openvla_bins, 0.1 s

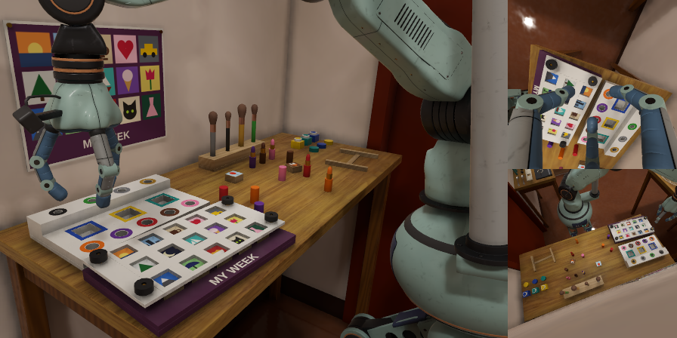R -229 28 536, -5 95 32, -71 -26 66, 60, tips 0 -38 146, 33 19 146, -33 19 146. Base. Camera 370, 4 -94 -33

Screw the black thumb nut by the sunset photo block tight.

128 127 128 128 128 128 107 128 128 128 128 128 128 128 128 128 128 128 128
